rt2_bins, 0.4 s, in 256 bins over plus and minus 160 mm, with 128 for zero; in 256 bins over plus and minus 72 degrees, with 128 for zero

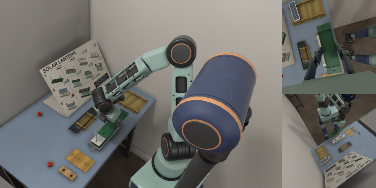R 369 10 155, 8 -37 -92, -98 -22 0, 54. Base. Camera -92 490 1025, 41 -59 -70, -72 -68 15

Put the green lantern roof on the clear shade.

0 155 134 121 128 128 128 169 128 128 128
